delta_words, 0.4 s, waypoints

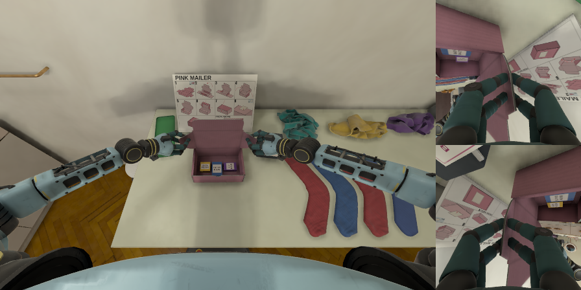R 139 530 395, -64 53 55, -55 19 -81, 0, tips 19 -9 129, 19 5 128, -19 5 129, -19 -8 129. L -140 530 395, 64 53 56, -55 -19 81, 0, tips 18 6 130, 19 -7 130, -19 -7 130, -19 6 130. Base. Head 0 54. Camera 1466, 0 81 58, 100 0 0

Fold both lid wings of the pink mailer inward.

R left 10 down 2 near 20 cw 18 tipleft 4 open 1t500518490i500473481m500473481r500530479 L right 11 down 2 near 19 ccw 18 tipright 4t500478486i500532476m500532477r500468477 B500500500
